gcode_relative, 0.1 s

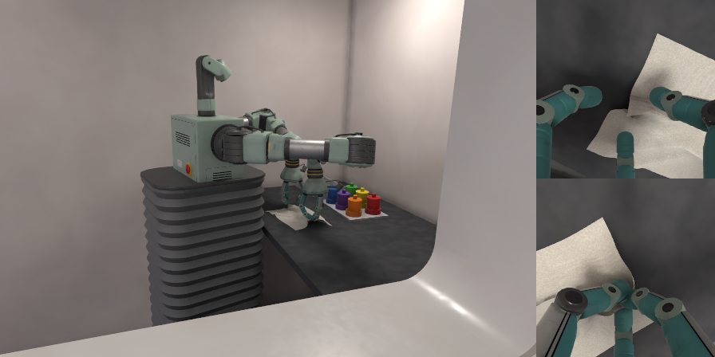R 362 -218 920, -2 -11 -99, -94 -34 6, 6, tips 0 -4 145, -6 5 144, -19 9 142. L 396 0 927, 4 11 -99, 74 -67 -4, 51, tips 0 34 146, 29 -17 147, -29 -17 146. Base. Camera -479 -1257 1396, 50 83 -24, 86 -52 1

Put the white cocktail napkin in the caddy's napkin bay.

T1 G91 G1 X0.0 Y0.0 Z0.0 A0.0 B0.0 C0.0 S16.2
T2 G91 G1 X0.0 Y0.0 Z0.0 A0.0 B0.0 C0.0 S51.2
